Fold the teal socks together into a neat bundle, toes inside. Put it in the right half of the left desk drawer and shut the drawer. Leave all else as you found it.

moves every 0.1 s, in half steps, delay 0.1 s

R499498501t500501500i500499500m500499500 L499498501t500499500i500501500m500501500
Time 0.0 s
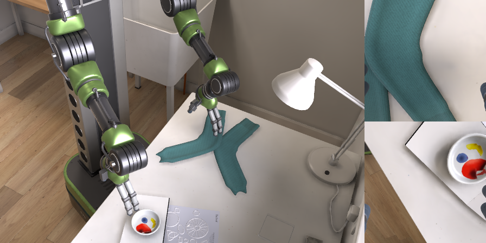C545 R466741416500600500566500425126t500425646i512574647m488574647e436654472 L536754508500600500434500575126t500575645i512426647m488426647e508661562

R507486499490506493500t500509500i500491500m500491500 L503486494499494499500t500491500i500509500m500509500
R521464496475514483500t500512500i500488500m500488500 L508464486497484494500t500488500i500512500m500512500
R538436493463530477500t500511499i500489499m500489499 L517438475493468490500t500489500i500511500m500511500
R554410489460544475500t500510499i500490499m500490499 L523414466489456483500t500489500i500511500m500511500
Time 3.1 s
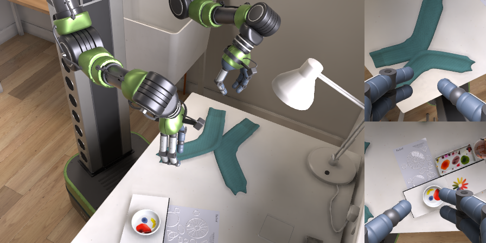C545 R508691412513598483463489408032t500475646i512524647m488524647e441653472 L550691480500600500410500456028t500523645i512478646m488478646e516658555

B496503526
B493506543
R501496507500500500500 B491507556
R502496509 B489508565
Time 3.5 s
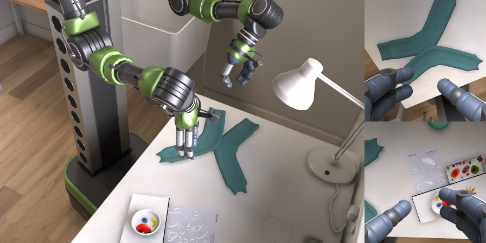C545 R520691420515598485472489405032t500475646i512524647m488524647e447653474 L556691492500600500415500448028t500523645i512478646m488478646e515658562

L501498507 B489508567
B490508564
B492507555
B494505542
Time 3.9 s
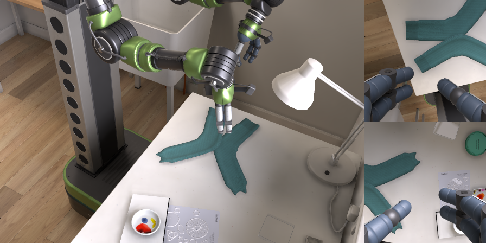C545 R544691444517598488490489401032t500475646i512524647m488524647e462653482 L566691522500600500426500433028t500523645i512478646m488478646e512658581

B496503525
hold
hold
hold
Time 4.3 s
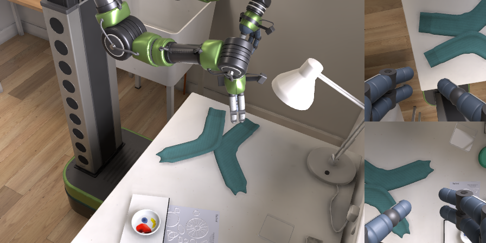C545 R551691452518598489497489401032t500475646i512524647m488524647e469652486 L568691531500600500431500428028t500523645i512478646m488478646e510658590

hold
hold
hold
L499500503
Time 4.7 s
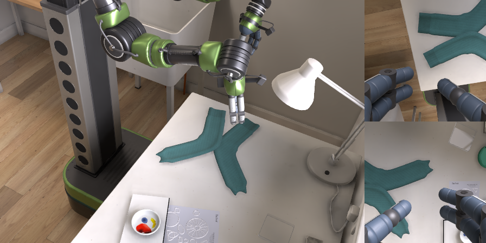C545 R551691452518598489496489401032t500475646i512524647m488524647e469653486 L568691531500600500431500428028t500523645i512478646m488478646e510658589

R498506501e504506498 L498506501e504506498
R498518501e504516498 L498516501e504518498
R498530501e504530498 L498530501e504530498
R498540501e504540498 L498540501e502542499
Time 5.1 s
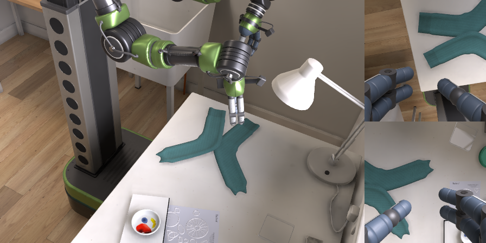C545 R551693452518598489496489401032t500475646i512524647m488524647e469654486 L568693531500600500431500428028t500523645i512478646m488478646e510659589

R498550501e502548499 L498552501e502548499
R498562501e502552499 L498562501e500552500
R498562501e502552499 L498562501e500552500
R498556501e502550499 L498556501e502552499
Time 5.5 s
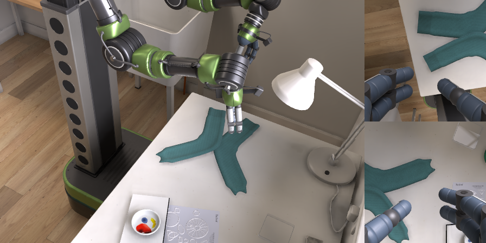C545 R551703452518598489496489401032t500475646i512524647m488524647e468662486 L568703531500600500431500428028t500523645i512478646m488478646e510667589

R498550501e502550499 L498550501e502550499
R498546501e504550498 L499546503e504550498
R499548503e504550498 L499548503e504550498
R499548503e504550498 L499550503e502550499
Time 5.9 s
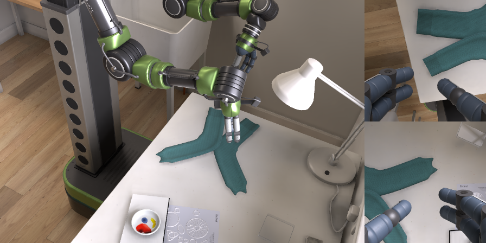C545 R551711452518598489496489401032t500475646i512524647m488524647e468671486 L568711531500600500431500428028t500523645i512478646m488478646e510676589

R499548503e504550498 L498550501e502550499
R498550501e504550498 L498550501e502550499
R498550501e502550499 L498550501e502550499
R498548501e504550498 L498548501e504550498
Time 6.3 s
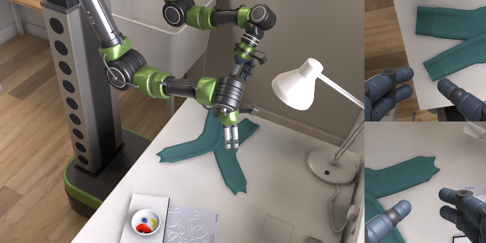C545 R551721452518598489496489401032t500475646i512524647m488524647e468680486 L568721531500600500431500428028t500523645i512478646m488478646e510685589

R498548501e504550498 L498548501e504550498
R498548501e504550498 L498548501e504550498
R498548501e504550498 L498548501e502550499
R498550501e502550499 L498550501e502550499
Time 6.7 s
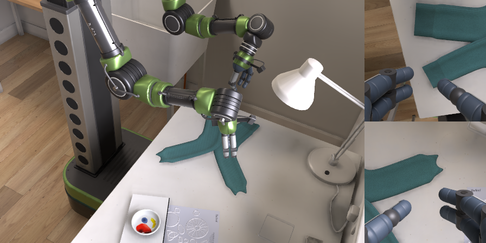C545 R551730452518598489496489401032t500475646i512524647m488524647e468689486 L568730531500600500431500428028t500523645i512478646m488478646e510694589

R498548501e502550499 L498550501e502550499
R498550501e502550499 L498550501e502550499
R498548501e502550499 L498548501e502550499
R498548501e504550498 L499546503e504550498
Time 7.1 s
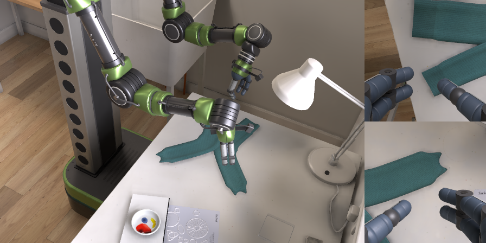C545 R551739452518598489496489401032t500475646i512524647m488524647e468698486 L568739531500600500431500428028t500523645i512478646m488478646e510703589

R498540501e504550498 L499540503e504550498
R498530501e505542497 L498530501e505542497
R499516503e504526498 L498518501e504526498
hold
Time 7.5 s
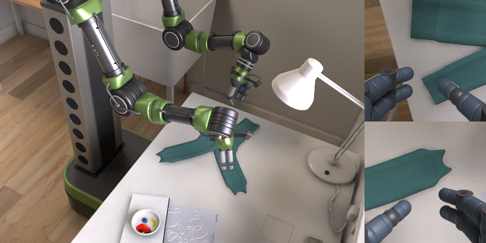C545 R551746452518598489496489401032t500475646i512524647m488524647e469707486 L568746531500600500430500428028t500523645i512478646m488478646e510712589

hold
R498500501
hold
hold
R514510491502496504500 L518510487
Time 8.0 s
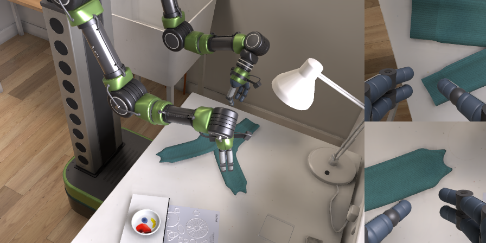C545 R551746452518598489496489401032t500475646i512524647m488524647e469708486 L568747531500600500431500428028t500523645i512478646m488478646e510714589

R530520479503492507500 L539520475
R549532468507486514500 L559530461500498500500
R557538462509482520500 L567536455
R553538466510478522500 L561538460
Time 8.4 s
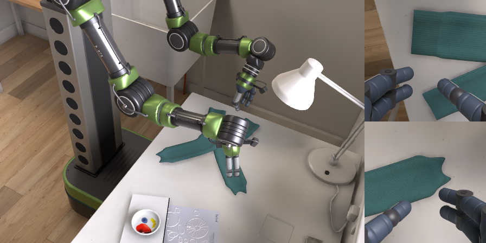C545 R557751448513599492502492400032t500475646i512524647m488524647e475704482 L575750526500600500431500428028t500523645i512478646m488478646e515712586

R541536474509478520500 L549538468
R527538483508480516500 L535540477
R514544491505486511500 L520544486499498498500
R504546498 L509546496
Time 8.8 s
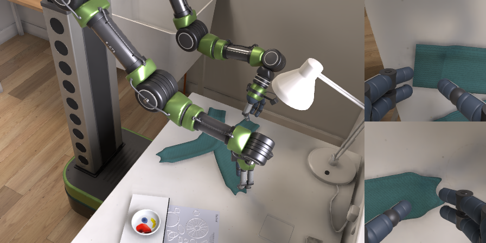C545 R564758443501600499516499401032t500475646i512524647m488524647e492688472 L584758520499600500431500427028t500523645i512478646m488478646e523707581

R496542502 L502542499
R496528502 L498530501
R496514502 L498516501
hold
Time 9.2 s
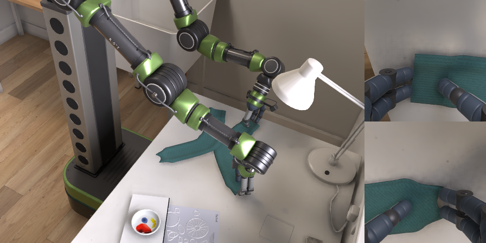C545 R565765443500600500518500402032t500475646i512524647m488524647e498679468 L584765520500600500432500427028t500523645i512478646m488478646e524707580

hold
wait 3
R495498503
R493498503
hold
